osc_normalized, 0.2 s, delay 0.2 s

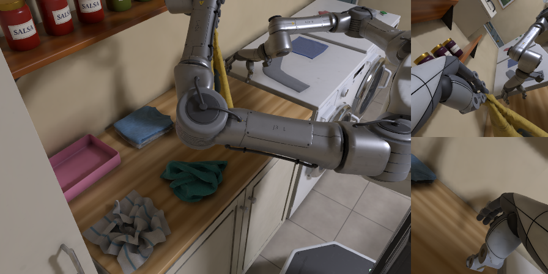R 693 -251 141, 26 2 -97, 96 6 26, 74, tips 11 6 134, 25 96 135, 7 96 135, -12 97 132. L 671 -7 452, 8 -36 -93, -22 90 -37, 0, tips 19 -52 131, 28 -63 137, 7 -62 136, -11 -54 131. Base. Camera 128 864 915, 41 -63 -67, -84 -54 0

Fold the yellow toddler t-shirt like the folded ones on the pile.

[0.000, 0.000, 0.000, 0.000, 0.000, 0.000, -0.42, 0.000, 0.000, 0.000, 0.000, 0.000, 0.000, 0.000, 0.000, 0.000, 0.000, 0.000, 0.000, -0.002, 0.001, 0.001, 0.000, 0.000, 0.000, 1.00, 0.000, 0.000, 0.000, 0.000, 0.000, 0.000, 0.000, 0.000, 0.000, 0.000, 0.000, 0.000, 0.000, 0.000, 0.000]
